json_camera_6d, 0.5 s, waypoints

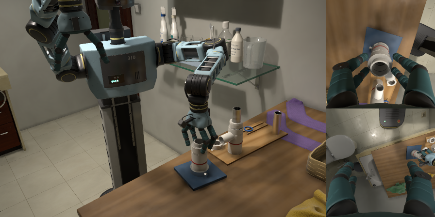R -227 -132 796, 6 90 43, 93 -20 30, 112, tips 19 -66 131, 19 66 131, -19 66 131, -19 -66 131. L 124 124 996, 6 90 43, -66 -29 69, 51, tips 19 33 131, 19 -34 131, -19 -34 131, -19 33 131. Base. Camera 680, -6 -90 -43
{"right": {"position": [-0.227, -0.132, 0.796], "rotation": [-0.360, -0.388, 0.849, 0.931, -0.204, 0.302], "gripper": 0.112, "thumb": [0.019, -0.066, 0.131], "index": [0.019, 0.066, 0.131], "middle": [-0.019, 0.066, 0.131], "ring": [-0.019, -0.066, 0.131]}, "left": {"position": [0.124, 0.124, 0.996], "rotation": [-0.746, 0.323, -0.582, -0.664, -0.287, 0.690], "gripper": 0.051, "thumb": [0.019, 0.033, 0.131], "index": [0.019, -0.034, 0.131], "middle": [-0.019, -0.034, 0.131], "ring": [-0.019, 0.033, 0.131]}, "base": [0.000, 0.000, 0.000]}

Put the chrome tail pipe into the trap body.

{"right": {"position": [-0.227, -0.132, 0.796], "rotation": [-0.360, -0.388, 0.848, 0.931, -0.204, 0.302], "gripper": 0.112, "thumb": [0.019, -0.066, 0.131], "index": [0.019, 0.066, 0.131], "middle": [-0.019, 0.066, 0.131], "ring": [-0.019, -0.066, 0.131]}, "left": {"position": [0.123, 0.097, 0.983], "rotation": [-0.741, 0.326, -0.588, -0.670, -0.286, 0.686], "gripper": 0.032, "thumb": [0.019, 0.025, 0.131], "index": [0.019, -0.026, 0.131], "middle": [-0.019, -0.026, 0.131], "ring": [-0.019, 0.026, 0.131]}, "base": [0.000, 0.000, 0.000]}
